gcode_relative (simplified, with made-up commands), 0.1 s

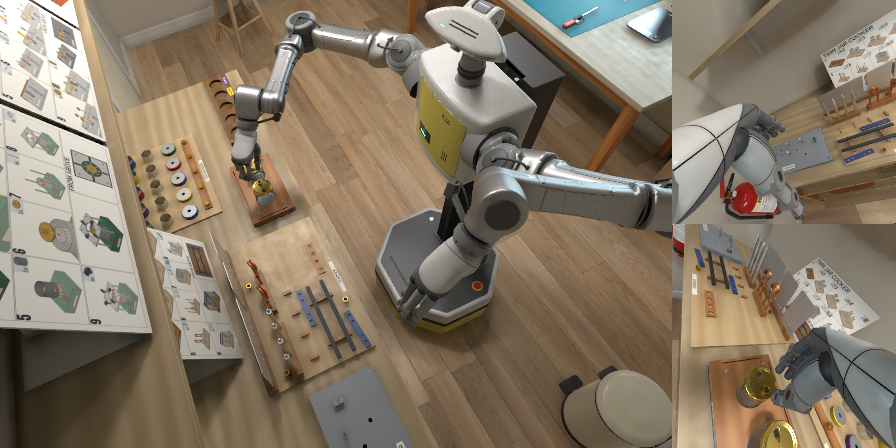R 625 -242 994, 0 0 -100, 70 72 0, 24, tips 15 30 134, 26 71 136, 6 71 135, -11 43 71. L 425 440 1286, 0 -1 -100, -97 -26 0, 104, tips 9 10 133, 25 -112 135, 6 -113 136, -11 -113 131. Base. Camera 652 682 2061, -14 -50 -85, -91 40 -8

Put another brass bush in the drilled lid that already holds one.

T1 G91 G1 X-0.2 Y-0.1 Z0.7 A0.0 B0.0 C0.0 S24.1
T2 G91 G1 X0.0 Y0.0 Z0.0 A0.0 B0.0 C0.0 S103.5
